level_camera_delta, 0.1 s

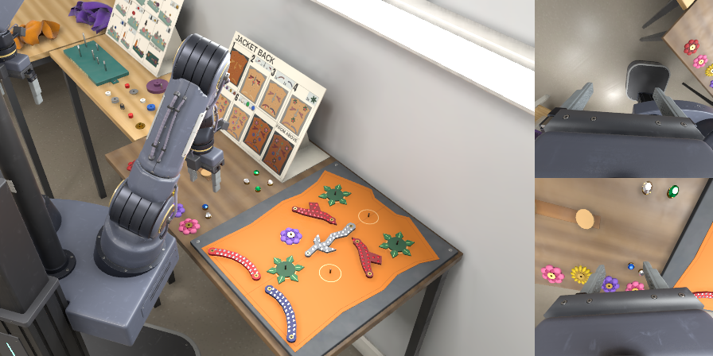R -170 1014 1090, 0 100 -1, 83 0 -56, 68. L -667 827 1230, 0 100 0, 96 0 -29, 110. Base. Camera 1086, 0 68 74, 100 0 0

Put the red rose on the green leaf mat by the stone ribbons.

R454501529500500501500 L500500500500500500500 B500500500
